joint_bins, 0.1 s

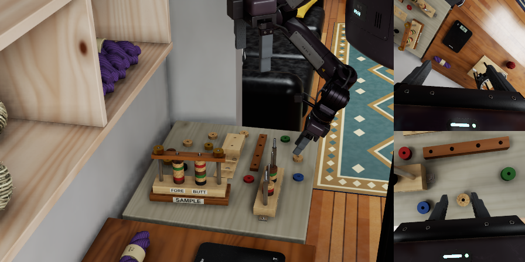R joints 28 47 -134 109 69 -69 -91, 169 -244 55, 40 -24 -88, -54 -84 -2, 46. L joints 147 21 -134 89 -78 52 142, 505 175 585, 0 0 -100, 0 100 0, 110. Torso joints 930. Base. Camera 902 1121 1014, -25 -83 -50, -95 31 -4

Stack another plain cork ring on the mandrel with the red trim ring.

127 127 128 127 132 127 124 106 128 128 128 127 128 129 127 255 127 128 128 128
